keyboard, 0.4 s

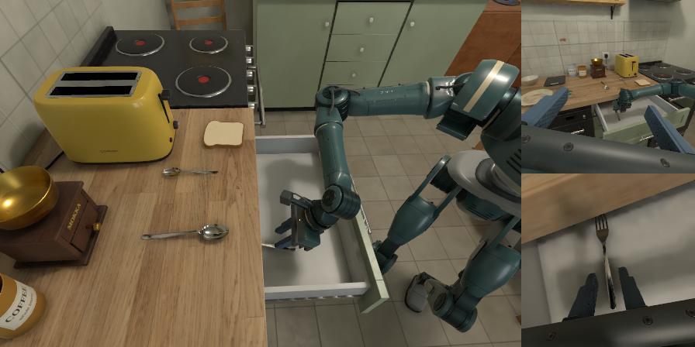R 64 642 306, -53 85 2, 6 1 100, 31. L 519 250 111, -96 9 27, 28 25 92, 110. Camera 697, 2 78 63, 100 -2 0

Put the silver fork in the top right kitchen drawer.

R> a22 f36 w1 e3 l4 x4
